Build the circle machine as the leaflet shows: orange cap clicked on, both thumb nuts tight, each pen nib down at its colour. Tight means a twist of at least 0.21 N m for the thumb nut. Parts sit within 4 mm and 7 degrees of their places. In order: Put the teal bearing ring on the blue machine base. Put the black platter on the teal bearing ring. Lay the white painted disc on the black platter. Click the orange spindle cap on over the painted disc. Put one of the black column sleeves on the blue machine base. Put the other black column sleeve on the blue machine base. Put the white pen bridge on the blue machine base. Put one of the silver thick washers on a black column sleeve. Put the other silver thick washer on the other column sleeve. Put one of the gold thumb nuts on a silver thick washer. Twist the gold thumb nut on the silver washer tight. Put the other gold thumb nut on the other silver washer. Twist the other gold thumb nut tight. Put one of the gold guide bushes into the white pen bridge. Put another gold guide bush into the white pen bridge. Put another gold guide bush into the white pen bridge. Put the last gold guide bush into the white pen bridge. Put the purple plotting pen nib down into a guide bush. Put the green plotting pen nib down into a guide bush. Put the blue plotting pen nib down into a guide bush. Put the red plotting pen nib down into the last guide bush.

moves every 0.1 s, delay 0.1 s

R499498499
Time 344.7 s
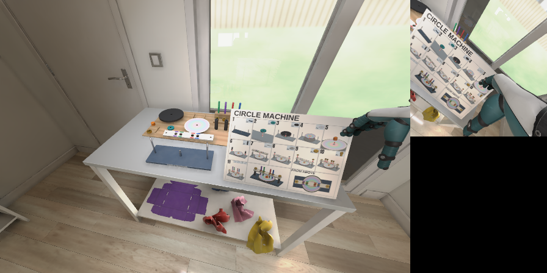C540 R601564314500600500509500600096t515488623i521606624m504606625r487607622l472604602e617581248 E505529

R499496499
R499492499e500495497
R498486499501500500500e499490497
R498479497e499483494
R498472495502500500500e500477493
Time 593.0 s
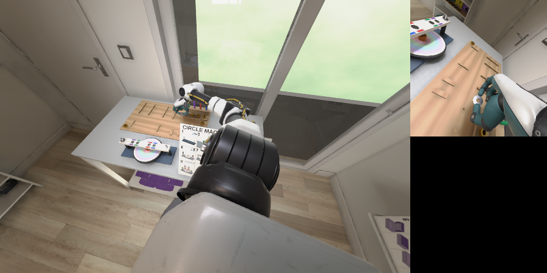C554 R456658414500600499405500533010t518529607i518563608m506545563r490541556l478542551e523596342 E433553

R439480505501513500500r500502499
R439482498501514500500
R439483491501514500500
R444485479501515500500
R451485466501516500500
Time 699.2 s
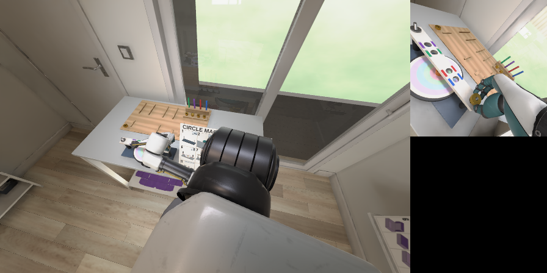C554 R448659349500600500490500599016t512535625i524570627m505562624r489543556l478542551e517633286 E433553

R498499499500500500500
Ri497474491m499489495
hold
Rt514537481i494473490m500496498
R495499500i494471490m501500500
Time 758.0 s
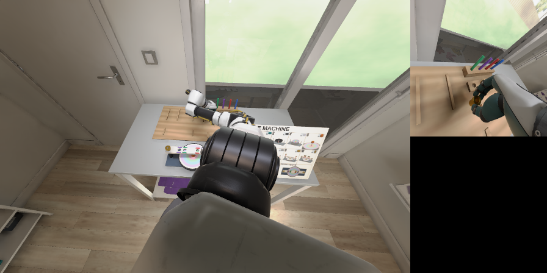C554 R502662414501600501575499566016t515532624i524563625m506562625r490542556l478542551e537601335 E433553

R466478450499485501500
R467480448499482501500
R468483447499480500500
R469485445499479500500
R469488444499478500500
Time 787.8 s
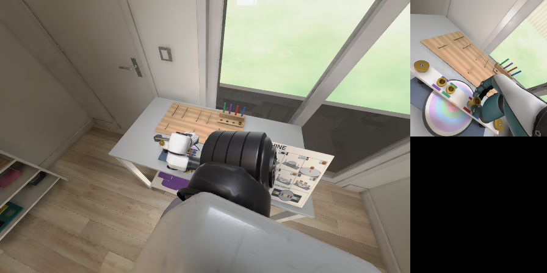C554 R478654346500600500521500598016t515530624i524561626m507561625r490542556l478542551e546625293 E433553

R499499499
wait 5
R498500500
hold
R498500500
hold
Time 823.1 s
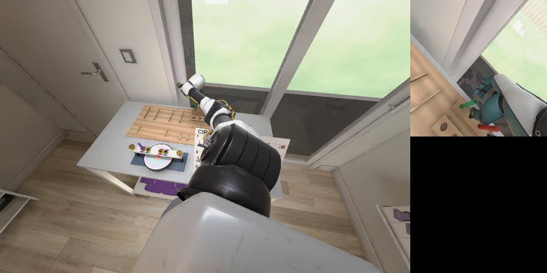C554 R483657444499600499490501599030t515524624i524569625m507570625r490540566l479539560e512596343 E433553

R500509498
R500503497
hold
hold
R501497498
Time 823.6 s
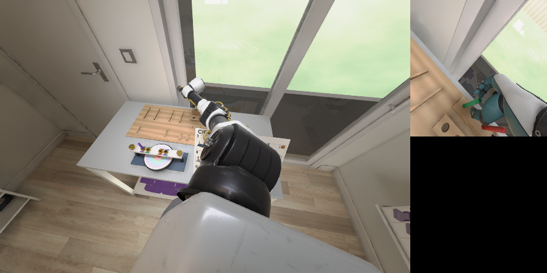C554 R483659444499600500489500599030t515524624i524569625m507570625r490540566l479539560e509596343 E433553

hold
hold
hold
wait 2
R501496496
hold
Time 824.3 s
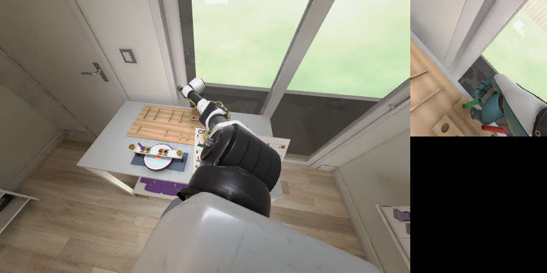C554 R483659444499600500489500599030t515524624i524569625m507570625r490540566l479539560e509596343 E433553

hold
hold
Rt500504500i500495500m500495500
hold
Rt500504500i500495500m500495500
Rt500504500i500495500m500495500
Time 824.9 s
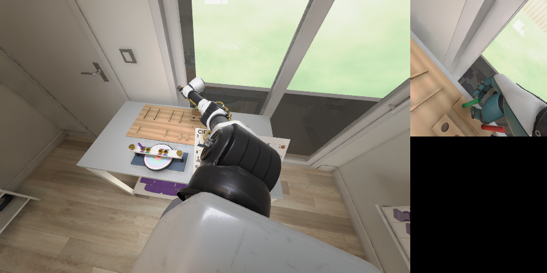C554 R483659443499600500490500599021t515528624i524564625m507565625r490540566l479539560e510596342 E433553

Ri500495500m500495500
Rt500503500i500495500m500495500
Rt500503500i500495500m500495500
Rt500504500i500495500m500495500
Rt499504500i500495500m500495500
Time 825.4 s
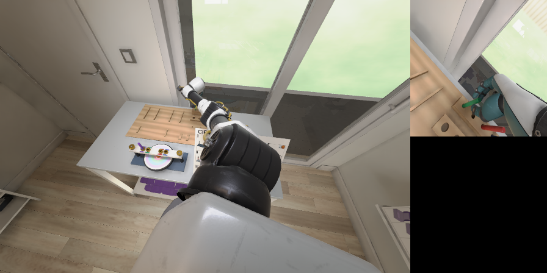C554 R483659443499600500490500599009t516533624i524556626m507557625r490540566l479539560e510596342 E433553

Rt499504500i500494500m500495500
Rt500501500i499497500m500499500
Rt501505498i499498498m499498498l500500499
R501498497t501510497i498497498m499497498r500500497l500500497
Rt502512496i499496498m499495497
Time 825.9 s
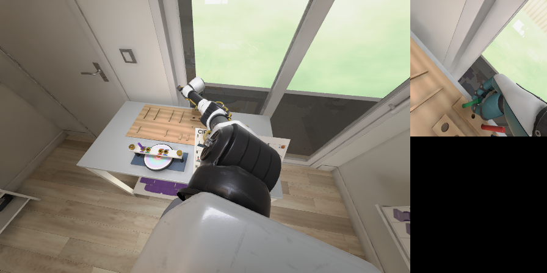C554 R483659444499600500490500599005t515534624i524554625m506554625r490540566l479540559e510596343 E433553

Rr500500497
Rt501510497i499493498m500494498r500500497l501500498
R500495497l501501498
R499485497r500500497l501501498
R498474496i498495498r500500497l500500498
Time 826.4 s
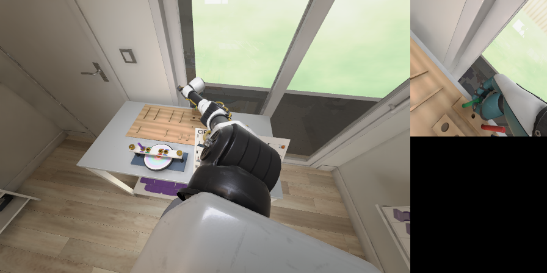C554 R483658443499600500490500599002t515536624i524553626m506554625r490540561l479540555e512596342 E433553

R498467495
R496467494500502500500r500501497l500500498
R484471488500506500500
R469476480500512500500
R456479473500516500500r499501499l500501499
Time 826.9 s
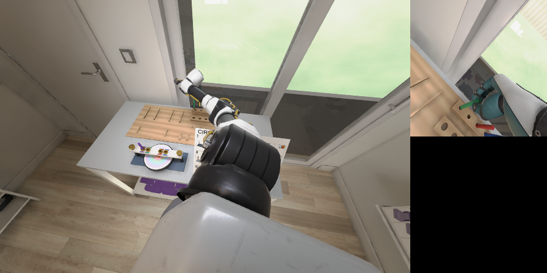C554 R476644440499600500497500600002t515536624i524553626m506554625r491541557l479540552e517595343 E433553

R450479470500518500500
R448478468500517500500
R449478466500516500500t500510497r500502499l500501499
R452480462499513499500
R455481458499510499500
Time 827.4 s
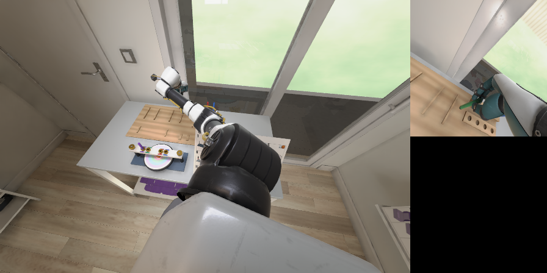C554 R453635425499600501524500597002t515536624i524553625m506554625r490543556l478542551e497602337 E433553

R459483454500506500500
R464485450500502500500
R470489446500497500500
R474491443499493500500
R477494441499490500500
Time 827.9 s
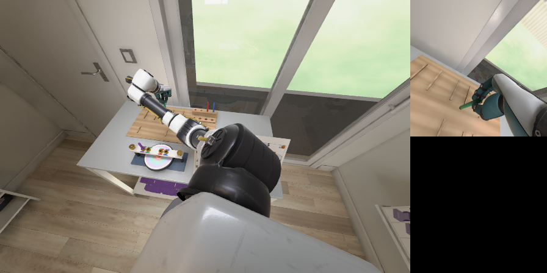C554 R438629404499600501527499596002t515536624i524553625m506554625r490543556l478542551e487609326 E433553

R479496439499488500500
R482498438500487499500
R484498438500485499500
R485499437499484500500
R486500437499483500500
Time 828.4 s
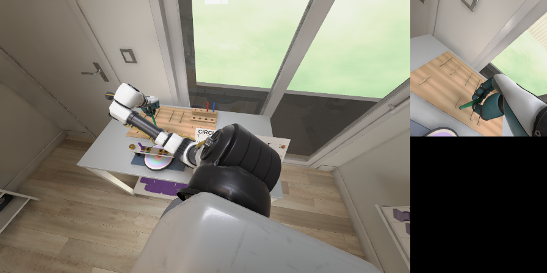C554 R428628375500600501507499600002t515536624i524553626m506554625r490543556l478542551e484620309 E433553

R487502439499484500500
R489502442500484500500
R492504456500488500500
R495505471500492500500
R498505487
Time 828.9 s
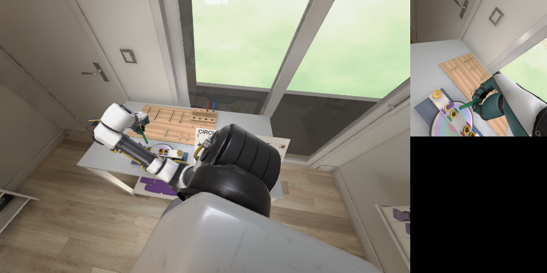C554 R423629351499600501483499599002t515536624i524553626m506554625r490543556l478542551e482627288 E433553

R499504495
R500502499499500500500
R500501499
R500500498
R500500498
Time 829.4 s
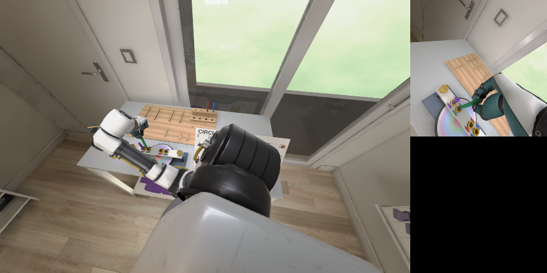C554 R422631348499600500481500598002t515536624i524553626m506554625r490543556l478542551e482627287 E433553

hold
hold
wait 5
R500499500
hold
Rt499509497m500495497
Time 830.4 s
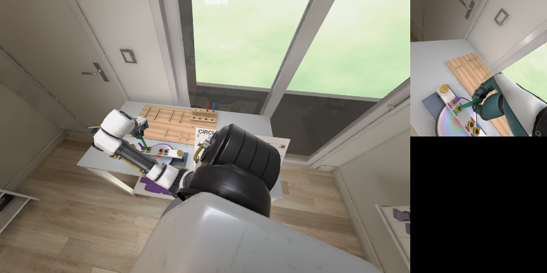C554 R422632349499600500481500598002t515536624i524553626m506554625r490543556l478542551e482627287 E433553

hold
hold
R501500500
R502502500
R502504501
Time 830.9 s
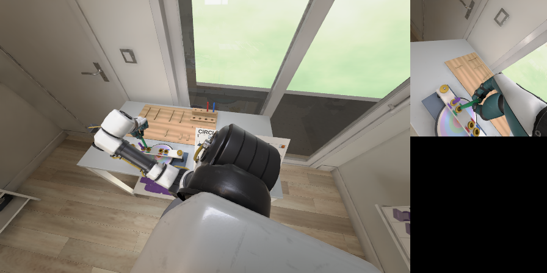C554 R422633349499600500481500598003t515536624i524553625m506554625r490543556l478542551e483627287 E433553

R502506500
R501508499
R500511498
R499519497
R499527496
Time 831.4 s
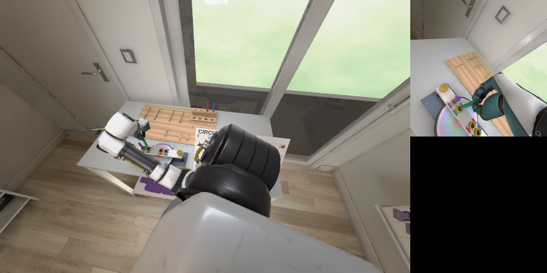C554 R423637349499600500481500598003t515536624i524553625m506554625r490543556l478542551e486629286 E433553

R499531495
R499529495
R499521496
R499513497
hold
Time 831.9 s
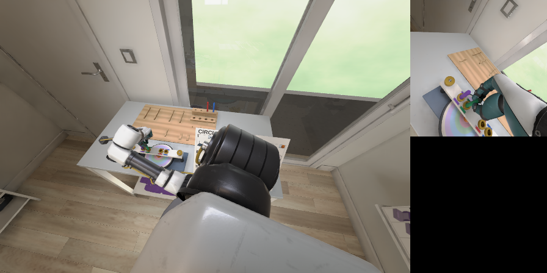C554 R422650348499600500482500598003t515536624i524553625m506554625r490543556l478542551e490630283 E433553

R500501499500499500500
R500499499
hold
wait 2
R500497499t500505499i499497499m500497499
R500495499t500501500i500499500m500499500
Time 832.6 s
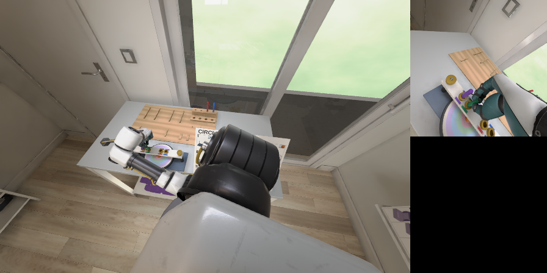C554 R422651348500600500481500598003t515536624i524553625m506554625r490543556l478542551e490631283 E433553

R500486499t500498500i500502500m500502500
R501477501500501500500t500496500i500504500m500504500
R505473512500505500500t500490500i500513500m500513500r500499502l500499501
R510476526500510500500t501488500i500516500m500515500r500497503l501498505
R516480540500515500500t501493500i500512500m500511500r500498506l500499503
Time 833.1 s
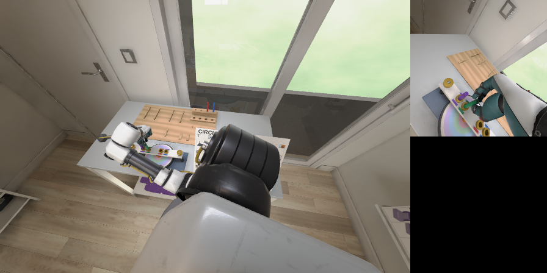C554 R424642353499600500487500599024t515526624i524565626m506566625r490542557l478541553e488629289 E433553

R519484549500517500500t500498500i500505500m500504500r500499504l501499505
R520487553500518499500t500501500l501499504
R520488555501519499500i500499500r500500502
R520490554501520500500r500500502l500499502
R520492553501520500500r500500502l500500502
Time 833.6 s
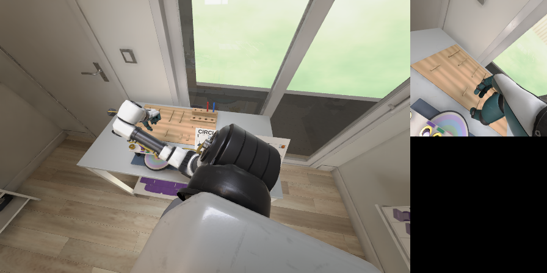C554 R432637375500600500514500599030t515524624i524570626m506570625r490540562l479539558e490621311 E433553

R522494553500520500500r500500502
R523495553500521500500r500500502
R526497552501520500500r500500502
R529498550501520500500
R534500548501518499500
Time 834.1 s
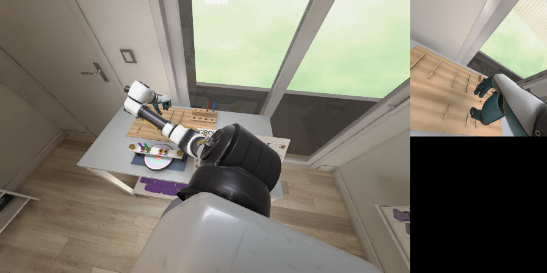C554 R444636403500600500549500587030t515524624i524569626m506570625r490540566l479539560e489609327 E433553

R537502544501516500500
R542505540501513500500
R546506536501511500500
R550506531501507500500
R552506526501504500500
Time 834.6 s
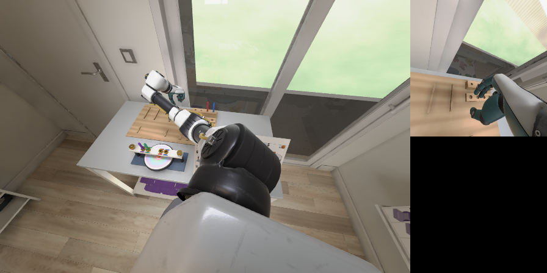C554 R462639421500600500565500576030t515524624i524569626m506570625r490540566l479539560e494601336 E433553

R554507522
R555507520500499499500
R556507517500497500500
R557506515500495500500
R558506513501494500500
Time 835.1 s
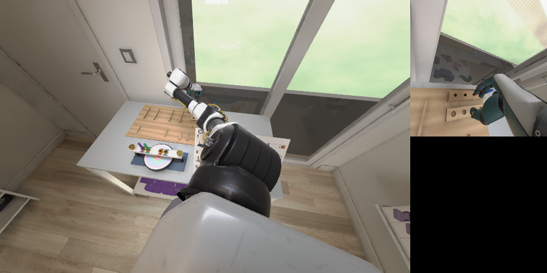C554 R491644433500600500564500577030t515524624i524569626m506570625r490540566l479539560e515597342 E433553

R557505512501493500500
R554505510500493500500
R548504508500494500500
R534506505500496500500
R519508502
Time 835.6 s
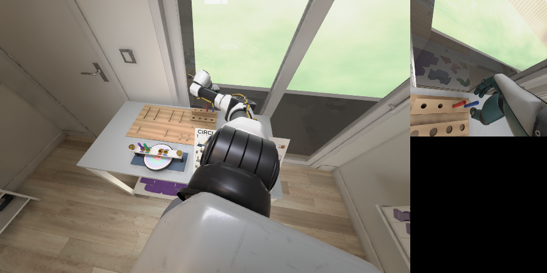C554 R514647438500600500556500583030t515524624i524569626m506570625r490540566l479539560e536587344 E433553

R507507499
R501503498
hold
hold
hold
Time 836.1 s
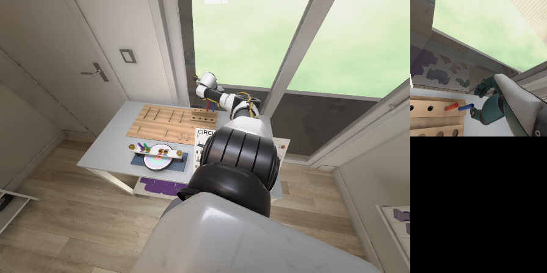C554 R516650439500600500556500583030t515524624i524569626m506570625r490540566l479539560e536588344 E433553

hold
hold
hold
R500497497
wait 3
R500504495
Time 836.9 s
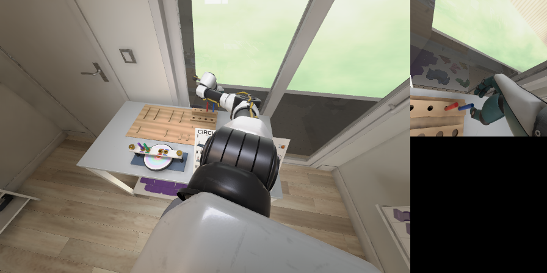C554 R516650439500600500556500583030t515524624i524569626m506570625r490540566l479539560e537587344 E433553

R500511493
R500517493
R500517495
R499514497
R500510498
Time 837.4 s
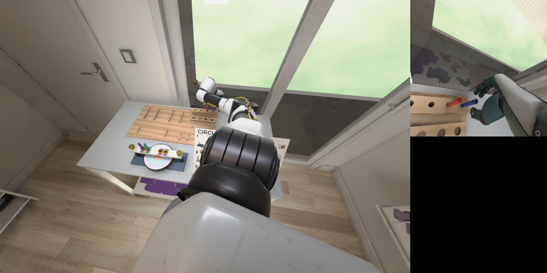C554 R516658437500600500556500583030t515524624i524569626m506570625r490540566l479539560e534593341 E433553

R500504498
hold
hold
hold
Rt500505500i500494500m500495500
hold
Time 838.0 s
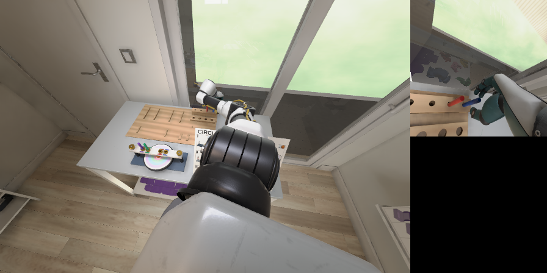C554 R516659437500600500556500583028t515525624i524568626m506569625r490540566l479539560e533594341 E433553

Ri500494500m500495500
Rt500504500i500494500m500495500
Rt500504500i500494500m500495500
Ri500493500m500495500
Rt500504500i500493500m500495500
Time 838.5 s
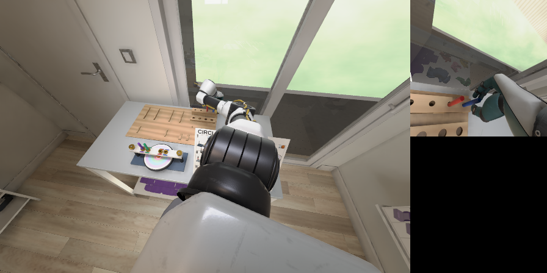C554 R516659437500600500556500583011t515532624i524557626m506560625r490540566l479539560e533594341 E433553

Rt500504500i500493499m500495500
Rt500504500m500495500
Rt500499500i499498499m500494500
Rt500502499i499498499m500499499
Rt501507498i499496499m500499499r500500499l500500499
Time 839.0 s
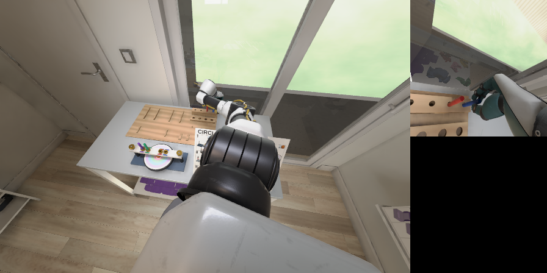C554 R516659437500600500556500583006t515532625i524553625m507553626r490540566l479539560e533594341 E433553

Rt501512497i499495499m500499498r500500497l500500497
Rt501510498l501500497
Ri498494498m499496498r500500497
Rr500500497l501501498
R500491499l500500498
